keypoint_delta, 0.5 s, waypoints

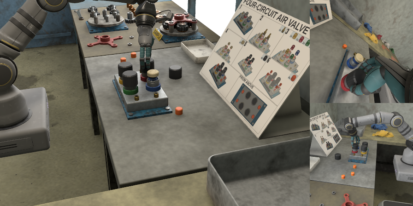R -34 460 1096, 0 100 0, -16 0 -99, 46, tips 12 10 104, 20 68 105, 5 68 105. Base. Camera 562, -1 49 87, 100 2 0

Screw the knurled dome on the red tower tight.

R500499499427499479571500524t500495500i500504500m500505500 B500500500
